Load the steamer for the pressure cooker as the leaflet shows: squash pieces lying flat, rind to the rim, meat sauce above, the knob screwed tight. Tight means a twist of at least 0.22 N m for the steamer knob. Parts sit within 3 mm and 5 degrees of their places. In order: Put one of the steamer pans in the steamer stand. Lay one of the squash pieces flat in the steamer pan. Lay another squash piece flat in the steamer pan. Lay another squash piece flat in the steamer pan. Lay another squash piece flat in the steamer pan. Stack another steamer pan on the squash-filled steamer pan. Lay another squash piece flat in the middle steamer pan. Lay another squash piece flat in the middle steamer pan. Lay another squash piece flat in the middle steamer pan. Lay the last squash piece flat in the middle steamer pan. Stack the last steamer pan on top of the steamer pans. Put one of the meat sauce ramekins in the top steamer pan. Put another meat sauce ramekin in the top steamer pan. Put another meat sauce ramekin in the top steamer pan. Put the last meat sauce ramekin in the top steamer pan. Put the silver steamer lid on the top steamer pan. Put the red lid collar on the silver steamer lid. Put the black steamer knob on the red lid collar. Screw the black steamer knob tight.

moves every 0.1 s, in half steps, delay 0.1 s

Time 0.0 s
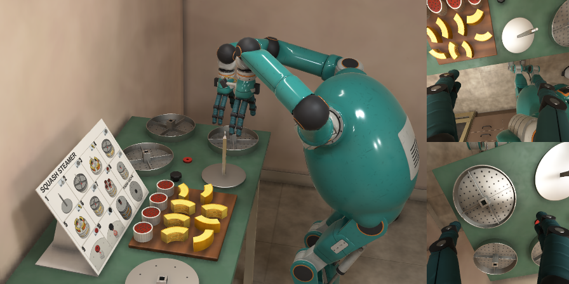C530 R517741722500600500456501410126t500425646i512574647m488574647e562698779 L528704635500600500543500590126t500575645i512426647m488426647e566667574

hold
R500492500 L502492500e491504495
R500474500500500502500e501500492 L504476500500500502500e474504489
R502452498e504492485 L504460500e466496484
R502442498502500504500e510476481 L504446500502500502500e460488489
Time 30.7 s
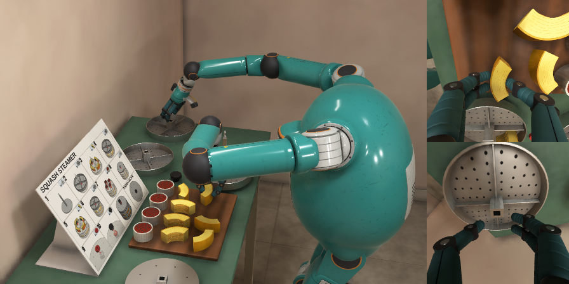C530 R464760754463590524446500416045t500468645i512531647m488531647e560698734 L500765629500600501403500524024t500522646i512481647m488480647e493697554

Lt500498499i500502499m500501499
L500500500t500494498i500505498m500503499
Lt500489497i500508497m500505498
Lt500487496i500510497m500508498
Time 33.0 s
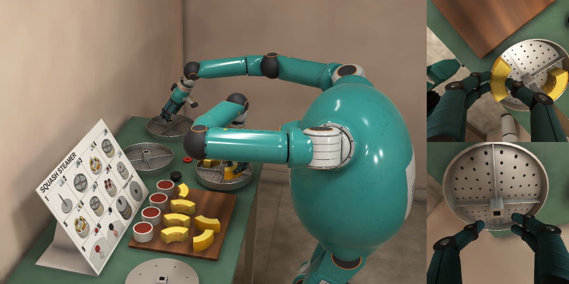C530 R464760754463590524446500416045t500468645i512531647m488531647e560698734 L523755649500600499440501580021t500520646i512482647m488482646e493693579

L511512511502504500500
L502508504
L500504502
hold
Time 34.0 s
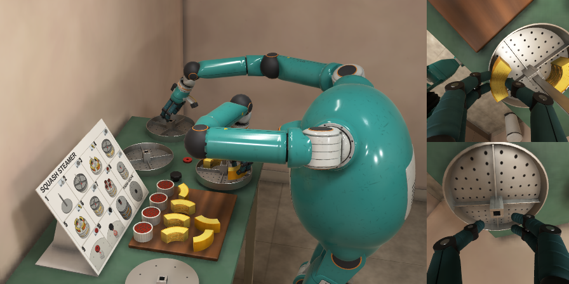C530 R464760754463590524446500416045t500468645i512531647m488531647e560698734 L525757652500600500443500582021t500520646i512482647m488482646e494695584

L495520505
L498524502
L500524502e502508502
L500522500e502506502
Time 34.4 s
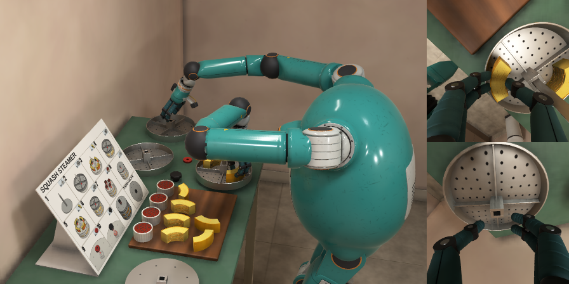C530 R464760754463590524446500416045t500468645i512531647m488531647e560698734 L524761653500600499444501583021t500520646i512482647m488482646e494697585

L500516500
L500510500
hold
hold
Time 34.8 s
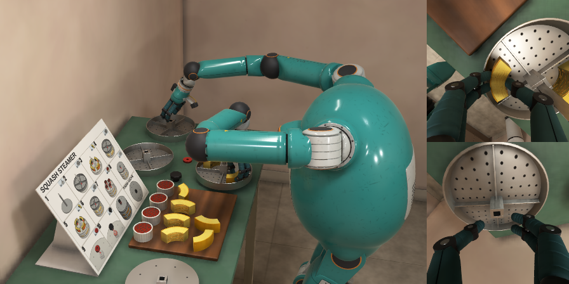C530 R464760754463590523446500416045t500468645i512531647m488531647e560698733 L524765653500600499444501583021t500520645i512482647m488482646e495699585

hold
Lt500494498i500505498m500504499
L500498500t500501500i500501500m500501500
L500496500t500502500i500498500m500499500
L500494500t500502500i500497500m500497500
L500486498t500503500i500496500m500496500
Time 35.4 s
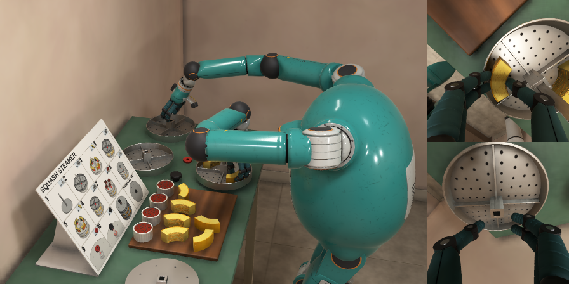C530 R464760754463590523446500416045t500468645i512531647m488531647e560698733 L524764653499600499444501583024t500522646i512481647m488481647e495698585

L500476496t500507500i500491500m500492500
L495468491500498500500t500510500i500488500m500489500
L488464485500494500500
L469472478500484500500i500495500
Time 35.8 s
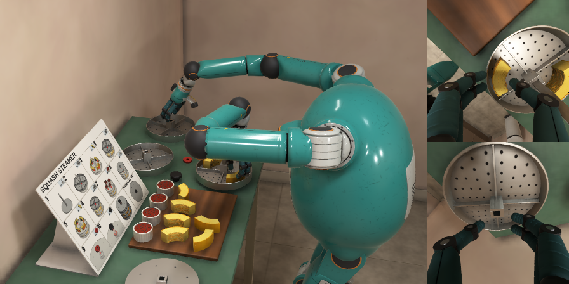C530 R464760754463590523446500416045t500468645i512531647m488531647e560698733 L523759651499600499443500582042t500530646i512471647m488472647e494696584

L450484470500470498500
L435496464500454498500
L429502463500444500500
L429504463500440500500
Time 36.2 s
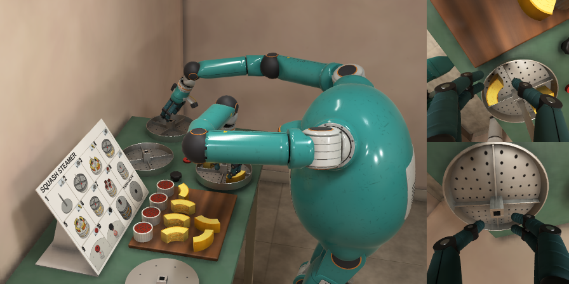C530 R464760754463590523446500416045t500468645i512531647m488531647e560698733 L512756645500600499423501564048t500533646i512468647m488468647e493693574

L427506463500440500500
L427506463500440500500
L429506465500442502500
L436508468500448502500
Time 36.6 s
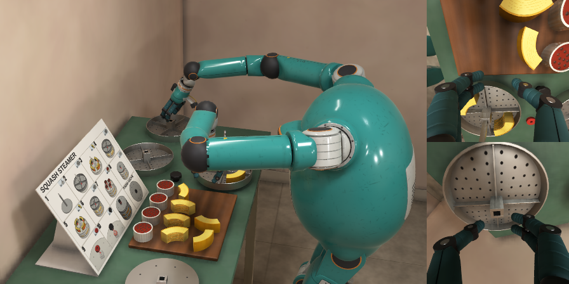C530 R464760754463590523446500416045t500468645i512531647m488531647e560698733 L496757637501600499403501524048t500533646i512468647m488468647e492693564

L442506471502456500500
L450506474502468500500
L457504479500480502500
L470502486
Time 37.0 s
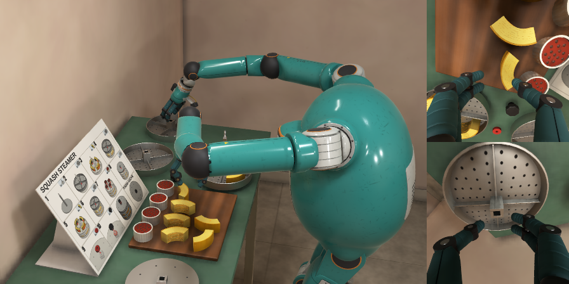C530 R464760754463590523446500416045t500468645i512531647m488531647e560698733 L484758631501600501400501495048t500533646i512468647m488468647e493694557

L483502492
L492502497500500500500
L496500499
hold
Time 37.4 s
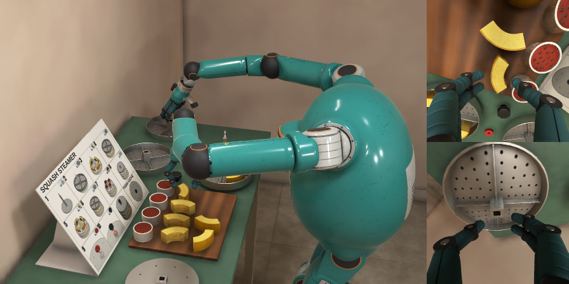C530 R464760754463590524446500416045t500468645i512531647m488531647e560698733 L480759629500600500400500492048t500533646i512468647m488468647e493694556

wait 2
L502506500500498500500t500494500i500506500m500505500
L504514498498496500500
L504522498t500494500i500506500m500505500
L502526500500500500500t500494500i500506500m500505500
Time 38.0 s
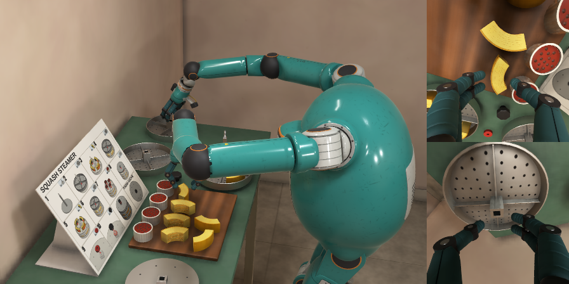C530 R464760754463590524446500416045t500468645i512531647m488531647e560698733 L481760629500600500400500491040t500529646i512472647m488471647e493695556

L500522500t500494500i500506500m500505500
L498512500t500494500i500507500m500505500
L500504500t500494500i500507500m500505500
Lt500494500i500507500m500505500
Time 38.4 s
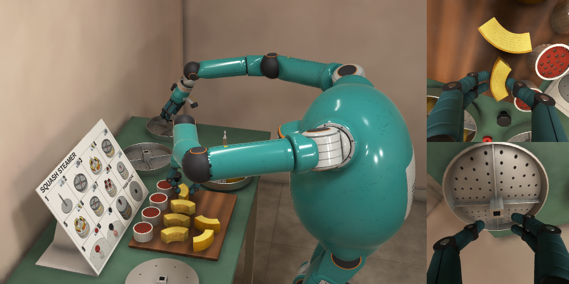C530 R464760754463590523446500416045t500468645i512531647m488531647e560698733 L481764629500600500400500491027t500522646i512479647m488477647e493697556

Lt500499499i500502499m500505500
Lt500500499i500501499m500505500
Lt500494498i500506498m500503499
Lt500488497i500509498m500504498
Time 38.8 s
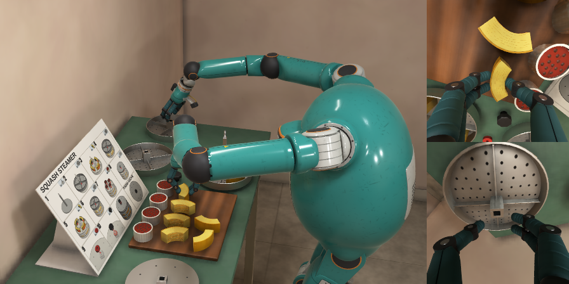C530 R464760754463590524446500416045t500468645i512531647m488531647e560698733 L481764629500600500400500491023t500521646i512481647m488481647e493697556

Lt500485495i500511496m500506497
Lm500507497
L500498500m500508497
L500488500t500488496
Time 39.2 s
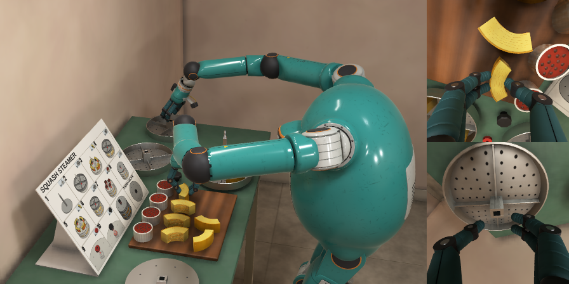C530 R464760754463590523446500416045t500468645i512531647m488531647e560698733 L481764629500600500400500491021t500519646i512482647m488481646e493697556

L504478501
L519470510e499478504
L542466517500496500500
L570470526500490500500
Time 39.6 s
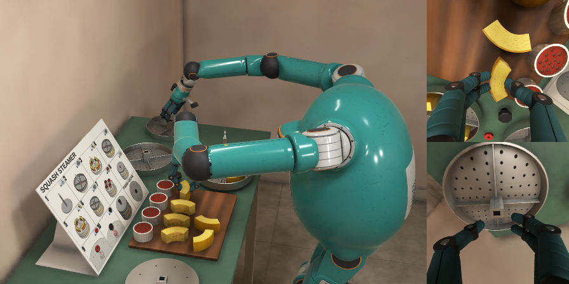C530 R464760754463590524446500416045t500468645i512531647m488531647e560698733 L483760630500600500400500491021t500519646i512482647m488481646e493694556

L593478533500486500500
L605482537500480498500
L610484541500476498500
L610486543500474500500
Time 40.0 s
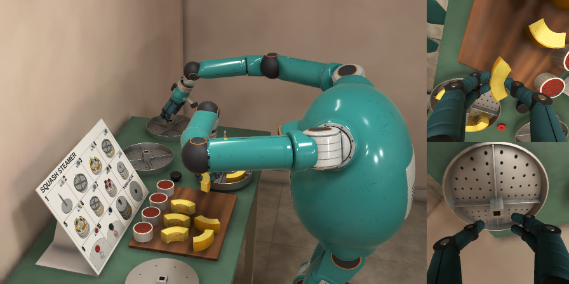C530 R464760754463590524446500416045t500468645i512531647m488531647e560698733 L501755636500600500402500481021t500519646i512482647m488481646e493692562

L611488547500474500500
L603488554500474498500
L590488561500476498500e512494593
L567488568502478498500
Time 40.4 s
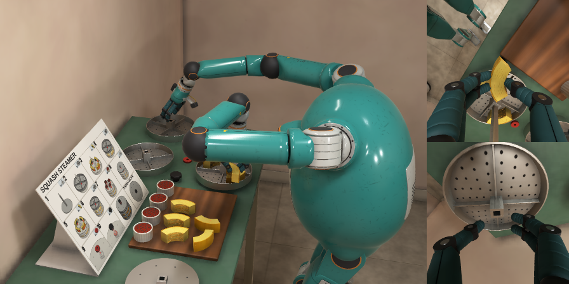C530 R464760754463590524446500416045t500468645i512531647m488531647e560698733 L525752646499600499407499462021t500519646i512482647m488481646e493693579

L544490575502480500500
L512494581500482500500
L489496586500484500500
L476502582502486500500
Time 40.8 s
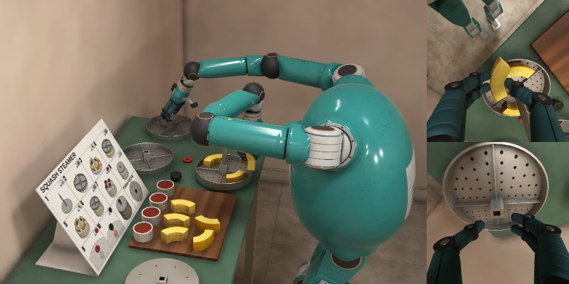C530 R464760754463590524446500416045t500468645i512531647m488531647e560698733 L535750662499600499414499449021t500519646i512482647m488481646e498692597

L475508572502492500500
L480520551
L490528530
L496526513502500502500
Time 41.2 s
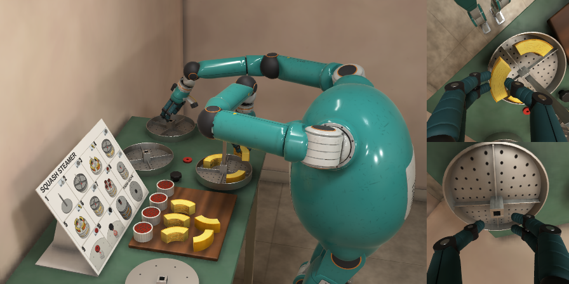C530 R464760754463590524446500416045t500468645i512531647m488531647e560698733 L531752677500600499418500443021t500519646i512482647m488481646e503693608

L499518504
L500510500
L500506498
hold
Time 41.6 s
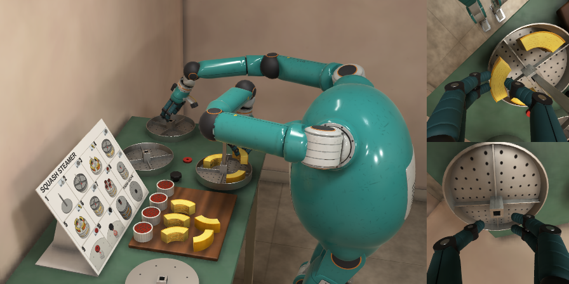C530 R464760754463590524446500416045t500468645i512531647m488531647e560698733 L530757679500600500418500443021t500519646i512482647m488481646e504695609

hold
hold
L498508496
L497518490500498500500
L497526490
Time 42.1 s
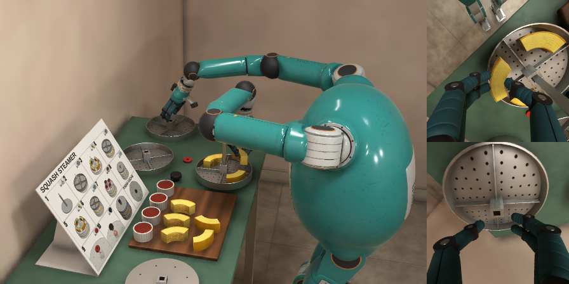C530 R464760754463590524446500416045t500468645i512531647m488531647e560698733 L530757678500600500418500443021t500519646i512482647m488481646e504696608

L497526492
L500522496
L500518498
L500512500
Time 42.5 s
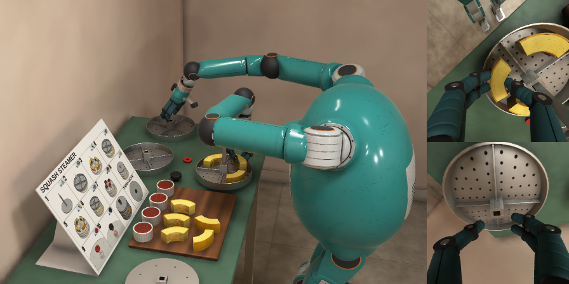C530 R464760754463590523446500416045t500468645i512531647m488531647e560698733 L529763677500600500418500442021t500519646i512482647m488481646e503699607

L500506500
L500502500
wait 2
Lt500494498i500505499m500504499
L500498500t500501500i500501500m500501500
L500496500t500502500i500499500m500498500
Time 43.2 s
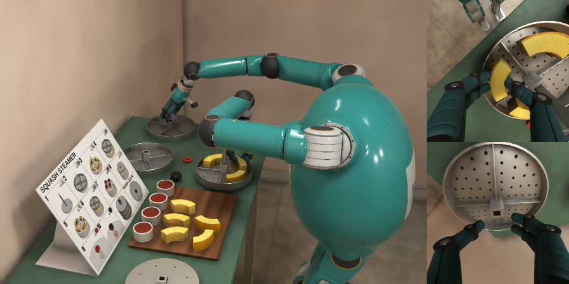C530 R464760754463590524446500416045t500468645i512531647m488531647e560698733 L529765677500600500418500442021t500519646i512482647m488481646e503699607

L500492500t500502500i500497500m500497500
L502484502t500503500i500496500m500496500
L504474501t500507500i500492500m500492500
L507462495t500511499i500489499m500490500
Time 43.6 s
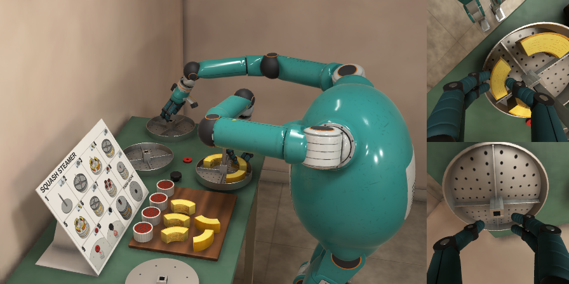C530 R464760754463590523446500416045t500468645i512531647m488531647e560698733 L529763677500600500418500442027t500522646i512479647m488478646e503698607

L510456481500498500500
L510468452498494498500t500505500
L506484423498490498500t500502500
L496498400500484498500
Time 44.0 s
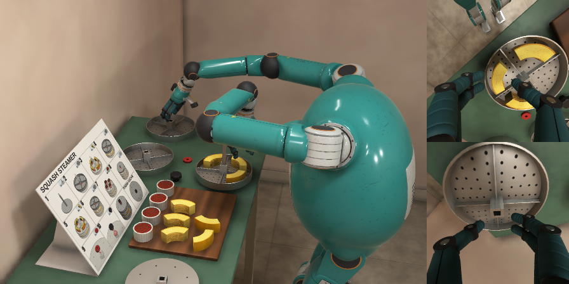C530 R464760755463590523446500416045t500468645i512531647m488531647e560698733 L531755672500600500419500441047t500533645i512469646m488469647e501694603

L482504387500478498500
L467506383500476498500
L459506384498474498500
L453506385498472498500
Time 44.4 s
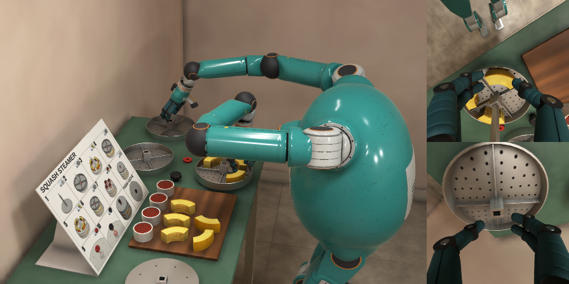C530 R464760754463590523446500416045t500468645i512531647m488531647e560698733 L527755649500600501429500430048t500533645i512468646m488468647e494695581

L452506387498474500500
L450506387500474500500e516484367
L450506389500474498500e526478370
L448506390498474498500
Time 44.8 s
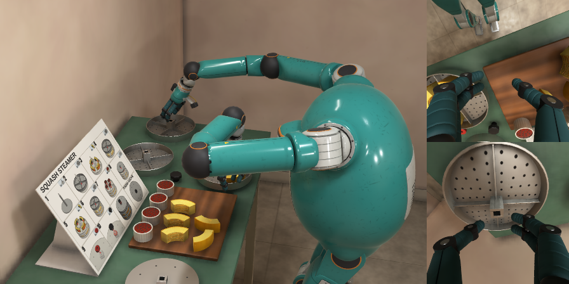C530 R464760754463590523446500416045t500468645i512531647m488531647e560698733 L516756624500600501444500417048t500533645i512468646m488468647e494693553

L448506394498474500500
L454504403500480500500
L461504414500486500500
L467504432498490500500
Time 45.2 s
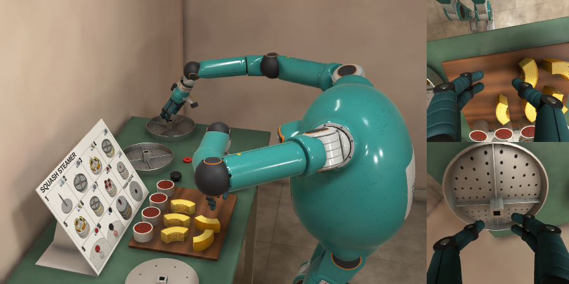C530 R464760754463590524446500416045t500468645i512531647m488531647e560698734 L505757601501600501460501408048t500533645i512468646m488468647e503688527

L473502449
L482502466
L489502479
L495500491
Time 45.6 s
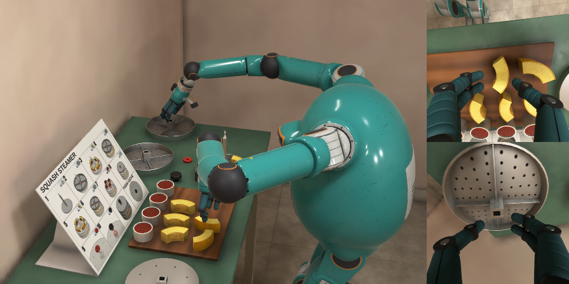C530 R464760754463590523446500416045t500468645i512531647m488531647e560698734 L499758589501600500464500407048t500533645i512468646m488468647e510685517

L498500496
hold
hold
hold
L500508498500498500500t500495500i500505500m500505500
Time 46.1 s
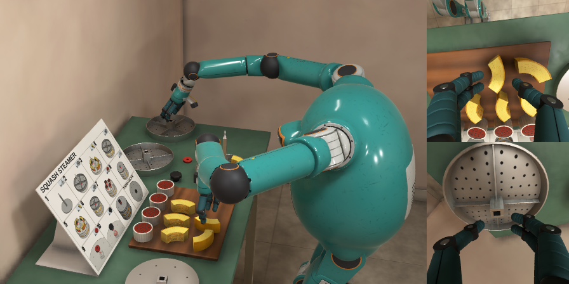C530 R464760754463590524446500416045t500468645i512531647m488531647e560698734 L499758588501600500464500407048t500533645i512468646m488468647e511685516

L498516498500496502500
L498524498t500495500m500505500
L500528498t500495500i500505500m500505500
L500522500t500495500m500505500
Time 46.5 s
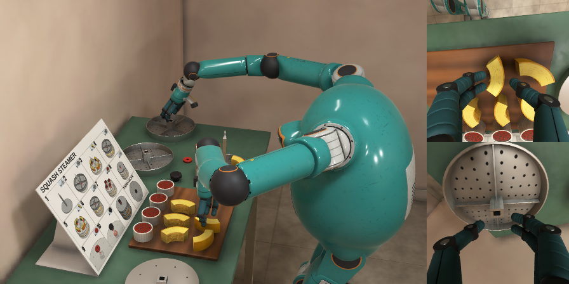C530 R464760754463590524446500416045t500468645i512531647m488531647e560698734 L498762588500600500466500406038t500528645i512472646m488473647e511686516

L500512502t500495500i500504500m500505500
L500504500t500495500i500504500m500505500
Lt500495500i500504500m500505500
Lt500495500i500504500m500505500
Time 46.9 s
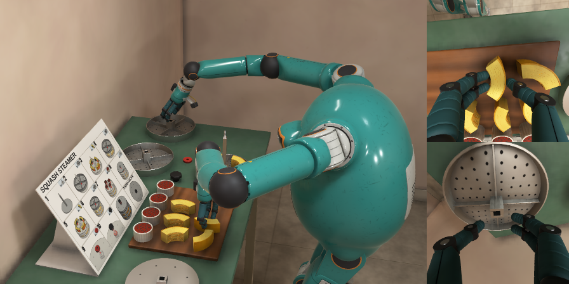C530 R464760754463590523446500416045t500468645i512531647m488531647e560698734 L498764588500600500466500406027t500522645i512477646m488478647e510688516

Lt500498500i500501500m500501500
Lt500495498i500504499m500504498
Lt500491496i500507498m500507497
Lt500489496i500508497m500509497
Lt500489496i500509497
hold
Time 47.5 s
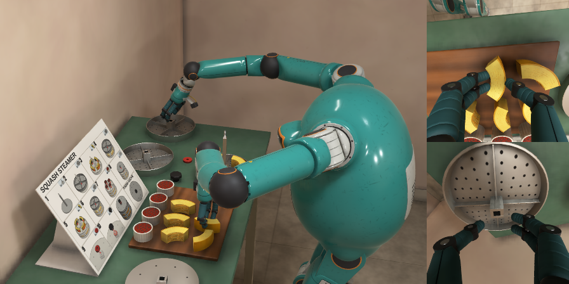C530 R464760754463590523446500416045t500468645i512531647m488531647e560698734 L498764588500600500466500406024t500520645i512478646m488480646e511688516

L500488500i500508498
L500476504
L504468520500502500500
L509468539500504500500e479490529
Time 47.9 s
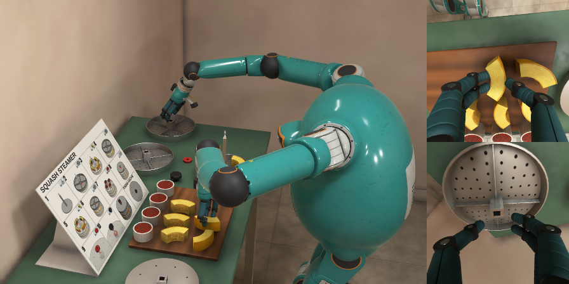C530 R464760754463590524446500416045t500468645i512531647m488531647e560698734 L498762588500600500466500406024t500520645i512478646m488480646e511687516

L516476566500514500500
L522484592500524500500
L524492608500532498500
L518492615502536500500
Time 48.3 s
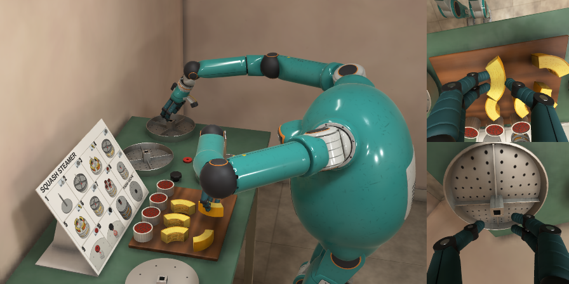C530 R464760754463590524446500416045t500468645i512531647m488531647e560698733 L502757601500600500457500410024t500520645i512478646m488480646e503688527

L511494618502540500500e456516616
L502496617500540500500e464510619
L490496616500538500500e476508616
L482496613502536502500
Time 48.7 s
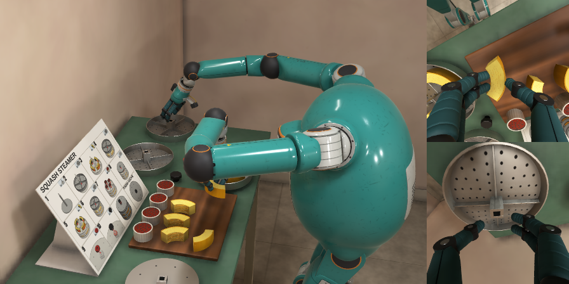C530 R464760754463590523446500416045t500468645i512531647m488531647e560699733 L505756626501600500433501426024t500520645i512478646m488480646e494692552

L476496602502532502500
L477498588500524502500
L480500569500514502500
L485504554502508502500
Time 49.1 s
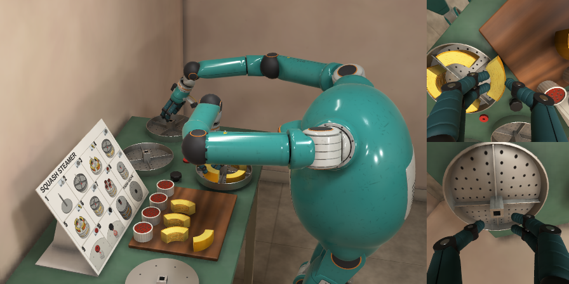C530 R464760754463590524446500416045t500468645i512531647m488531647e560698733 L501755649501600500418501443024t500520645i512478646m488480646e493693574

L490508533
L496510513
L498508502
hold
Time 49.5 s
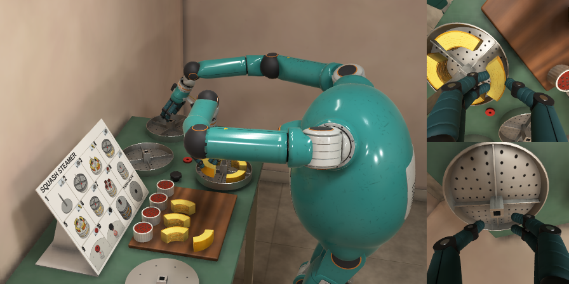C530 R464760754463590524446500416045t500468645i512531647m488531647e560698733 L499756657501600500416501446024t500520645i512478646m488480646e494694582

hold
L500500500
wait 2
L502508504498500498500
L505518505
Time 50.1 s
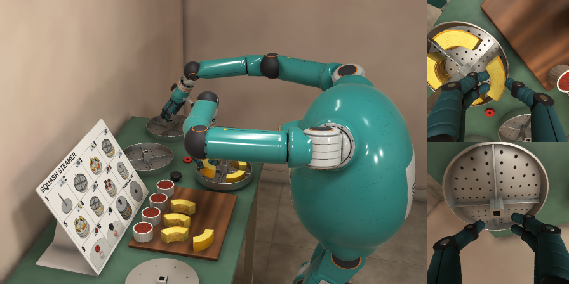C530 R464760754463590524446500416045t500468645i512531647m488531647e560698733 L499757657501600501416501446024t500520645i512478646m488480646e494695582

L504524503498500498500
L502526504
L502522502
L502518500
